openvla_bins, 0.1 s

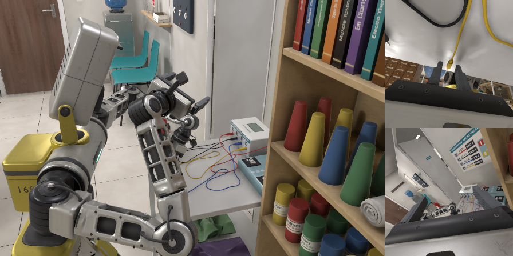R -11 -109 959, 46 -33 82, 79 58 -21, 110. L -121 149 1424, -54 82 17, 38 42 -82, 30. Base. Camera 1635, 1 -89 -45

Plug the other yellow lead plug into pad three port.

128 128 128 128 128 128 255 128 129 129 128 128 128 71 128 128 128
